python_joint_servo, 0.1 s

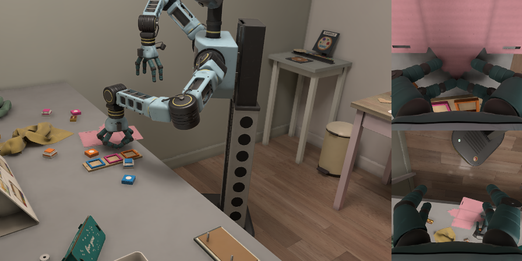R joints 137 16 -109 113 -47 74 130, 320 0 201, -3 -2 -100, -67 75 0, 101, tips 19 -59 131, 19 59 131, -19 59 131, -19 -59 131. L joints 45 69 -55 115 -107 88 -116, 420 300 -3, 1 -2 -100, -92 -39 -1, 41, tips 19 28 113, 19 -29 113, -19 -7 110, -19 6 110. Torso joints 617. Base. Camera 195 1602 685, -5 -91 -42, -100 3 5
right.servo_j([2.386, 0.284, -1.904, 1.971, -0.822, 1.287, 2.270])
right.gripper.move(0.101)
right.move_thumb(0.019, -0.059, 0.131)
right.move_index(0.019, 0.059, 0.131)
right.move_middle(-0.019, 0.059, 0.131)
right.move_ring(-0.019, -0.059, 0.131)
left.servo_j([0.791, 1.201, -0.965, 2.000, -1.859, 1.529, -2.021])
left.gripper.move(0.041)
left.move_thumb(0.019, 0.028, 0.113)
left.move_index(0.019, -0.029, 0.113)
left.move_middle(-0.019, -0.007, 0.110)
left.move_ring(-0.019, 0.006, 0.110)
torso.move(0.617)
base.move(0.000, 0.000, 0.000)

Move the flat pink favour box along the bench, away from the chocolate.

right.servo_j([2.386, 0.284, -1.904, 1.972, -0.823, 1.286, 2.270])
right.gripper.move(0.102)
left.servo_j([0.779, 1.225, -0.951, 2.005, -1.829, 1.491, -2.038])
left.gripper.move(0.026)
left.move_thumb(0.019, 0.021, 0.109)
left.move_index(0.019, -0.017, 0.108)
left.move_middle(-0.019, -0.001, 0.104)
left.move_ring(-0.019, 0.000, 0.104)
